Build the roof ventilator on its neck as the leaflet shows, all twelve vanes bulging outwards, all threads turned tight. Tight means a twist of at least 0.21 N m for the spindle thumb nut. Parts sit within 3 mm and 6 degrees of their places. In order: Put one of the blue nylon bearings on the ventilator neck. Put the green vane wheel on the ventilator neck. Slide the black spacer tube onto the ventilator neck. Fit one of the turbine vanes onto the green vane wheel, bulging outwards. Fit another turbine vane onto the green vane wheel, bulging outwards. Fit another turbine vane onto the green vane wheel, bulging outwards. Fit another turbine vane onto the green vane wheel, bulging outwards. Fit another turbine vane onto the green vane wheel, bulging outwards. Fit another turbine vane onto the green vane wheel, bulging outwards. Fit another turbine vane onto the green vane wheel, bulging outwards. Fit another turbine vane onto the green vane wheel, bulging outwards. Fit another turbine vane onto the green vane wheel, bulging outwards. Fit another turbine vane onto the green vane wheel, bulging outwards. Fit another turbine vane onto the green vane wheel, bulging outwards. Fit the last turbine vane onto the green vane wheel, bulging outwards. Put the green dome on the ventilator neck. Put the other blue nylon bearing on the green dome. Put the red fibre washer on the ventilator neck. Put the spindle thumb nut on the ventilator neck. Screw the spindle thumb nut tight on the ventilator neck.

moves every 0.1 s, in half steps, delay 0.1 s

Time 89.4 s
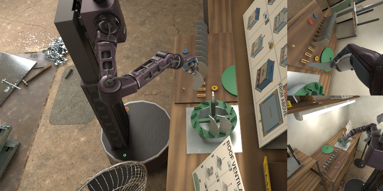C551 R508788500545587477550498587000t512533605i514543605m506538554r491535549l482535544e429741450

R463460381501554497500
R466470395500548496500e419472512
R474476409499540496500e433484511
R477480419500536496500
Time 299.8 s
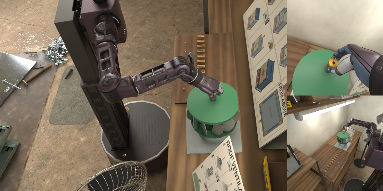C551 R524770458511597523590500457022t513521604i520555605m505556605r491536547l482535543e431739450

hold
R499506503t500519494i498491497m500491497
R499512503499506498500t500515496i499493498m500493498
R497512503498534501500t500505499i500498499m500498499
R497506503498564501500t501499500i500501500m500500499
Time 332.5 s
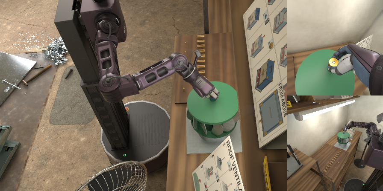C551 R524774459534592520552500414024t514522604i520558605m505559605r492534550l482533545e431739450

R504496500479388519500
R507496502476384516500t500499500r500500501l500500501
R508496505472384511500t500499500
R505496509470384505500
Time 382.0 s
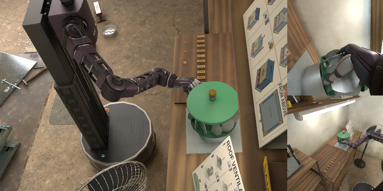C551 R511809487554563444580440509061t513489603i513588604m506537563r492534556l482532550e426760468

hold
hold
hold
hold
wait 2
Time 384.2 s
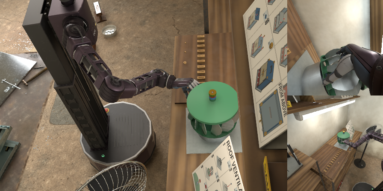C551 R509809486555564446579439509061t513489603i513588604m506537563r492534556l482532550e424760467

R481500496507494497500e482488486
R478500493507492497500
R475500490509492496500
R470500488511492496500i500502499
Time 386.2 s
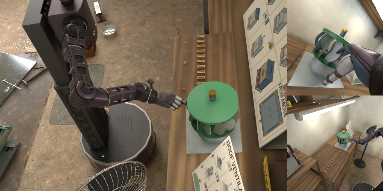C551 R489808472558581495572446458062t513489603i513589603m506537563r492534556l482532550e399749454

R498490477538518498500
R499492477535518497500
R502492473533516498500
R507492474531514497500
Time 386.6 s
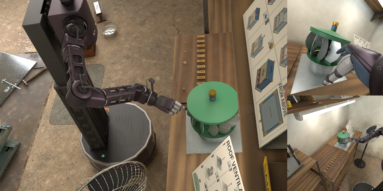C551 R489806468559580508565458437061t513489603i513589603m506537563r492534556l482532550e396747454

R506492472527512498500
R508492471525510497500
R511494472523508498500
R513494472518506497500
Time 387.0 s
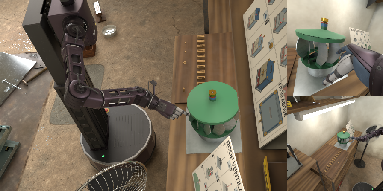C551 R490805462561577518560470426061t513489603i513589603m506537563r492534556l482532550e395745453

R513496473516506498500
R512496476514504497500
R512496480512504498500
R512496482510502498500
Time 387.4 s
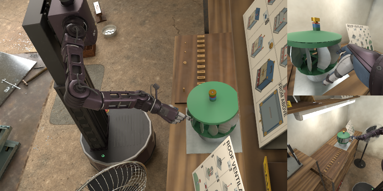C551 R493804457563573524557477421061t513489603i513589603m506537563r492534556l482532550e395745453

R511496485508502499500
R510496487506502500500
R508498493504502500500
R505498496
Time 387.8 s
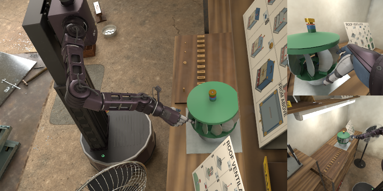C551 R495804454564572527555481419061t513489603i513589603m506537563r492534556l482532550e395745453

hold
R500498500500500500500
hold
R498500501
R496500501i501500500
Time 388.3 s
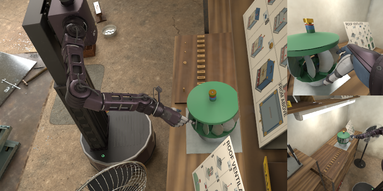C551 R495803453564572528555482418061t513489603i513589603m506537563r492534556l482532550e396745453

R491500504498500501500i501499500
R488500502
R490500502i500500501
Ri499501500
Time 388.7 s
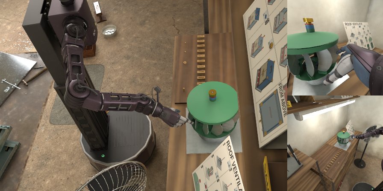C551 R494804453564572527555482419061t513489603i513588604m506537563r492534556l482532550e395745453

R499498503
hold
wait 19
R492498497
R484496491
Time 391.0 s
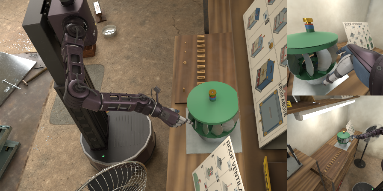C551 R493804453564572527555482419061t513489603i513589604m506537563r492534556l482532550e394745453

R474496489498500501500
R471496492
R469498508494498500500
R469500525487496501500
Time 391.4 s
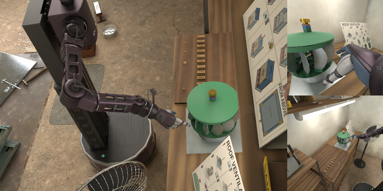C551 R489803451564572526555481419061t513489603i513589604m506537563r492534556l482532550e391743453

R473502541484494502500
R480502547482494503500
R482504548479494502500
R487504548477492502500
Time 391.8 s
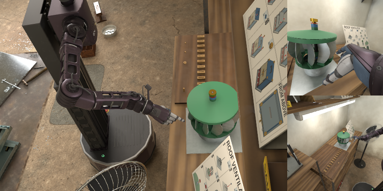C551 R484804458562576521558473423061t513489603i513589604m506537563r492534556l482532550e388741452

R488506547474490504500
R492506546472488505500
R494508545467486504500
R498508544463482504500
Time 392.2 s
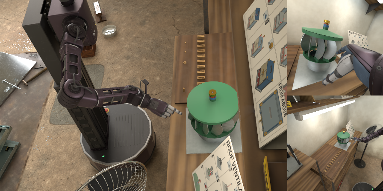C551 R481805466559580511564462433061t513489603i513589604m506537563r492534556l482532550e390743453

R501508542460480503500
R505508541460480501500
R509508539459480499500
R512508536459478499500
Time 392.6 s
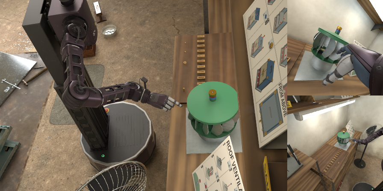C551 R482807473558581497571448453061t513489603i513589604m506537563r492534556l482532550e393746453

R516506535456478498500e530514505
R519506531458480497500
R523504532460482496500
R525506531464484497500
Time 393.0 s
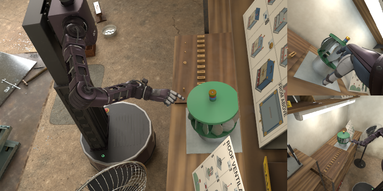C551 R485808479561577482575437480061t513489603i513589604m506537563r492534556l482532550e399749454

R529504531467486498500
R532502528469490497500
R538502526471496498500
R538504522477500501500
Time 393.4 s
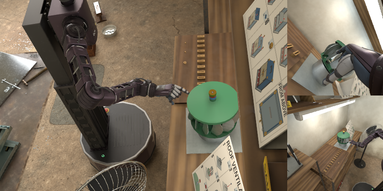C551 R491809484564571471575433501061t513489603i512589604m506537563r492534556l482532550e405753457

R533504508486500501500
R522502491
R510500481502500499500
R503498480504500499500
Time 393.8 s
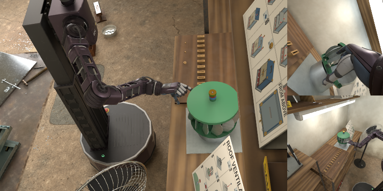C551 R497810484564569465575434507061t513489603i512589604m506537563r492534556l482532550e411756459

R501498485504500499500
R499498492504500500500
hold
hold
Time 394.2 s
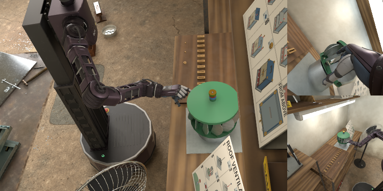C551 R497809481564570467575434505061t513489603i512589604m506537563r492534556l482532550e410755458

R498500501
hold
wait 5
R498498501502498499500
R497498497
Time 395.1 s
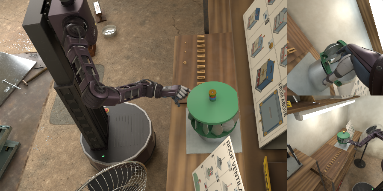C551 R497810481564570467575434505061t513489603i512589604m506537563r492534556l482532550e409755458

R493498494504500500500
R492498495508502499500
R487498494511502500500
R486498491513502501500
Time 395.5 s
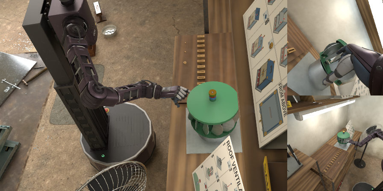C551 R496809480564571470575434503061t513489603i513589604m506537563r492534556l482532550e408754458

R482498486518504502500
R481498484522506502500
R483496483526510501500
R483494485529512502500
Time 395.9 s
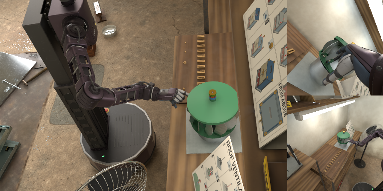C551 R493809478563574476575434493061t513489603i513589604m506537563r492534556l482532550e404752456

R485494484531514503500
R487494484534516504500
R489494483534518504500
R492494484535518501500
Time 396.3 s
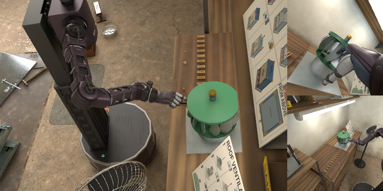C551 R490809475560579486575439474061t513489603i513589604m506537563r492534556l482532550e400750455

R493492483535518501500
R496492480535518501500
R498492479534518500500i500499500
R500492478532518498500
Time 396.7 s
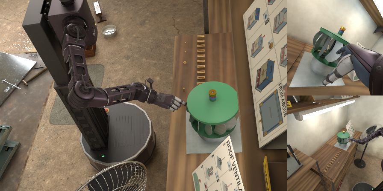C551 R488807471558582498571449452061t513489603i513589604m506537563r492534556l482532550e398748454

R502492478532516498500
R504492477529514497500i500501500
R505494474529512497500i500502499
R507494474525510497500
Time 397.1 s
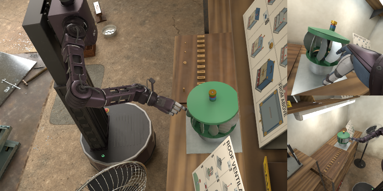C551 R489806467559580509564460435061t513489603i513587604m506537563r492534556l482532550e396746453

R509492473523510498500
R510494475520508496500
R510494477518506497500i500501500
R512496476516506498500
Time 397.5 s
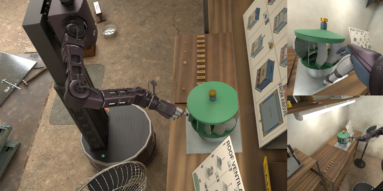C551 R490805462562577518559470425061t513489603i513588603m506537563r492534556l482532550e395745453

R512494476514506499500
R515494477514504497500i500498501
R514496480512502498500i500499501
R513496484508502499500
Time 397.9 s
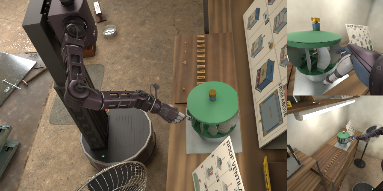C551 R493804457563574524556477420061t513489603i513588604m506537563r492534556l482532550e395745453

R510498487506502500500
R508498493504502500500i500501499
R505498496
R504498499502500499500
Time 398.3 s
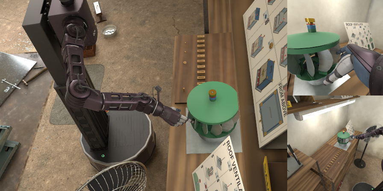C551 R495804454564572527555481419061t513489603i513587604m506537563r492534556l482532550e396745453

R502498499i500502499
Ri500501499
Ri500499500
R496500501498500501500i500497501
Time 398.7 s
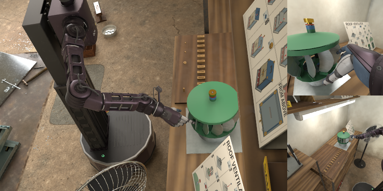C551 R495804454564571528555482419061t513489603i513588603m506537563r492534556l482532550e396745453

R490500502i501496502
R486500503498500501500i500499501
R488498502i500503500
hold
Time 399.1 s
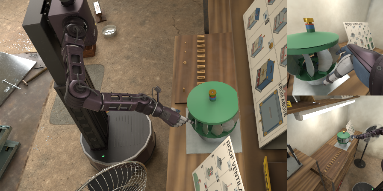C551 R494804454564572527555481419059t513489603i513585605m506537563r492534556l482532550e395745453

hold
hold
R496496489502500499500
R492494475504500500500
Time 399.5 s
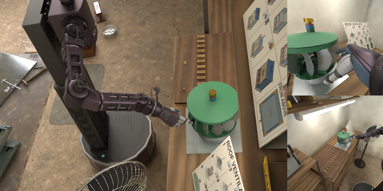C551 R493804454564572527555481419061t513489603i513589604m506537563r492534556l482532550e394745453

R492492462506500500500
R498494462508502499500
R507496469508502499500
R514498482506502500500
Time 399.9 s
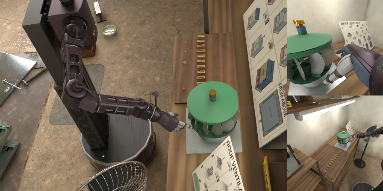C551 R492803447565570530555485418061t513489603i513589604m506537563r492534556l482532550e393744453

R516496492504500500500
R511496500
R507498506
R503500514
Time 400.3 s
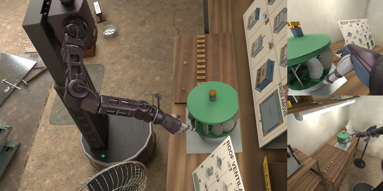C551 R495802445564570532555487417061t513489603i513589604m506537563r492534556l482532550e394744453

R505500517497500499500
R503498518
R504498516
R502498512498500501500
